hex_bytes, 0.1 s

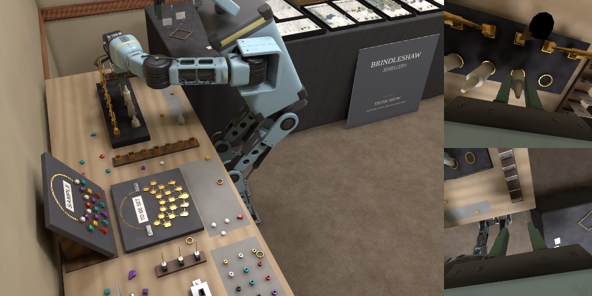R -276 755 1686, -1 100 -1, -36 1 93, 40. L -414 944 1401, 1 100 1, -37 -1 93, 27. Base. Camera 1033, 1 68 73, 100 -2 0

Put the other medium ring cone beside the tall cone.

800800800800800800A3C7FB7FE8218057F3800FEF800800800
